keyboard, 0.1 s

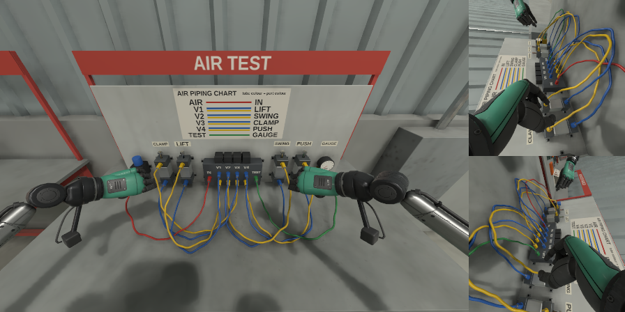R 207 364 364, 2 75 66, -98 -12 16, 12, tips 15 27 124, 15 67 125, 6 43 74, -10 40 66, -21 39 60. L -292 371 381, -3 67 75, -98 14 -17, 13, tips 15 -27 125, 15 -66 125, 6 -44 75, -10 -40 66, -21 -39 59. Base. Head 0 30. Camera 1395, 0 54 84, 100 0 0

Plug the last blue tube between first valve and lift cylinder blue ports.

R> d22 r3 s5 i1 l2 L> a7 r4 s9 j1 x1
